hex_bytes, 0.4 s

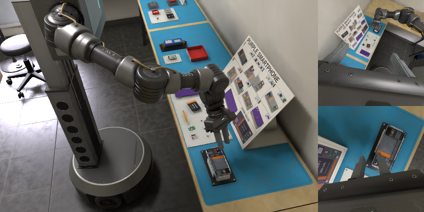R 187 893 709, 22 89 -41, -70 -15 -70, 30. L -48 355 1233, 37 66 -65, -89 6 -44, 110. Base. Camera 958, -5 69 72, 100 7 0

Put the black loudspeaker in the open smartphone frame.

6E063874C93A69B4FCB9B800800800800800800000800800800
